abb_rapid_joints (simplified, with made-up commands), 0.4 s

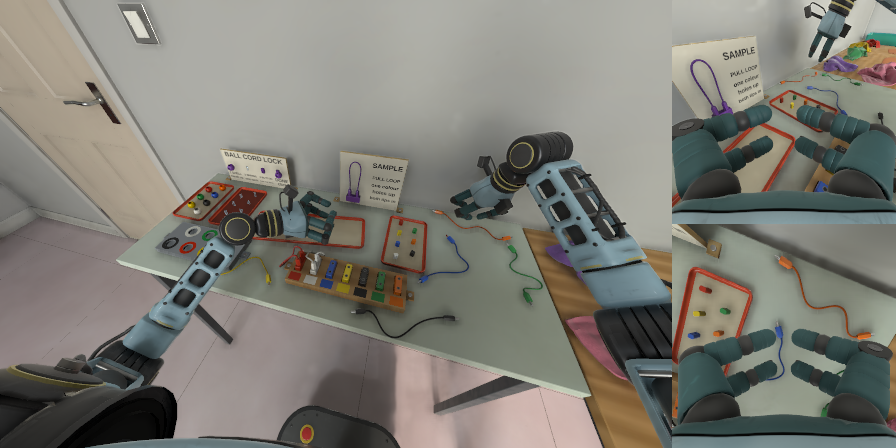R joints 65 29 -41 72 53 -96 97, 638 -230 108, 29 10 -95, 31 -95 -1, 13, tips 19 -15 109, 19 15 109, -19 15 109, -19 -15 109. L joints 7 33 -8 118 82 -46 50, 524 107 141, 58 -80 -18, -81 -59 -1, 21, tips 19 18 109, 19 -18 109, -19 -19 109, -19 19 109. Torso joints 590. Base. Camera 132 13 513, 69 16 -71, 22 -97 0
T_ROB_R: MoveAbsJ [64.9,28.9,-41.4,71.7,53.0,-95.5,97.1], v10, fine, tool0;
T_ROB_R: g_MoveTo 13.0;
T_ROB_R: Set_thumb [18.7,-14.7,109.1];
T_ROB_R: Set_index [18.6,14.5,109.3];
T_ROB_R: Set_middle [-18.6,14.7,108.5];
T_ROB_R: Set_ring [-18.6,-14.9,109.0];
T_ROB_L: MoveAbsJ [6.9,33.4,-8.2,117.5,82.2,-45.8,49.6], v10, fine, tool0;
T_ROB_L: g_MoveTo 20.6;
T_ROB_L: Set_thumb [18.6,18.5,109.2];
T_ROB_L: Set_index [18.6,-18.4,109.2];
T_ROB_L: Set_middle [-18.6,-18.9,109.2];
T_ROB_L: Set_ring [-18.6,18.9,109.2];
Set_torso [589.9];
Set_base [0.0,0.0,0.0];

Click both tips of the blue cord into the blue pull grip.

T_ROB_R: MoveAbsJ [65.0,28.8,-41.5,71.7,53.0,-95.5,97.2], v20, fine, tool0;
T_ROB_R: g_MoveTo 12.5;
T_ROB_R: Set_thumb [18.7,-14.1,109.1];
T_ROB_R: Set_index [18.6,14.4,109.4];
T_ROB_R: Set_middle [-18.6,14.6,108.6];
T_ROB_R: Set_ring [-18.6,-15.2,109.4];
T_ROB_L: MoveAbsJ [6.9,33.4,-8.1,117.4,82.4,-45.9,49.4], v20, fine, tool0;
T_ROB_L: g_MoveTo 20.4;
T_ROB_L: Set_thumb [18.6,18.5,109.1];
T_ROB_L: Set_index [18.6,-18.2,109.1];
T_ROB_L: Set_middle [-18.6,-18.8,109.1];
T_ROB_L: Set_ring [-18.6,19.1,109.3];
Set_base [-0.9,2.7,0.0];
